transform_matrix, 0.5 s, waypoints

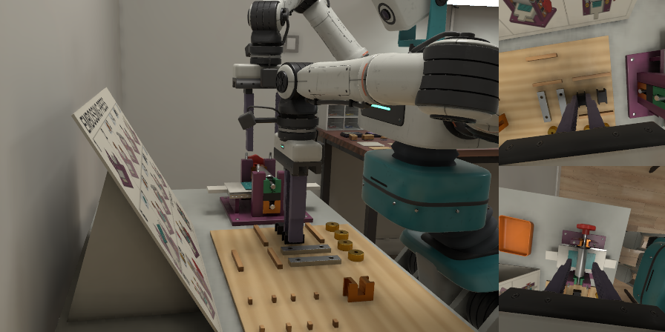R 380 -46 942, 0 0 -100, -100 -1 0, 50. L 372 173 826, 0 0 -100, 1 -100 0, 20. Base. Camera 602 976 1122, -18 -96 -21, -98 18 2
right matrix: 0.011 -1.000 -0.005 0.380 -1.000 -0.011 -0.002 -0.046 0.002 0.005 -1.000 0.942; gripper: 0.050
left matrix: 1.000 0.011 -0.002 0.372 0.011 -1.000 -0.005 0.173 -0.002 0.005 -1.000 0.826; gripper: 0.020
base: 0.000 0.000 0.000

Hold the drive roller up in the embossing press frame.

right matrix: 0.011 -1.000 -0.005 0.380 -1.000 -0.011 -0.002 -0.046 0.002 0.005 -1.000 0.932
left matrix: 1.000 0.017 0.000 0.372 0.017 -1.000 -0.001 0.173 0.000 0.001 -1.000 0.834; gripper: 0.038
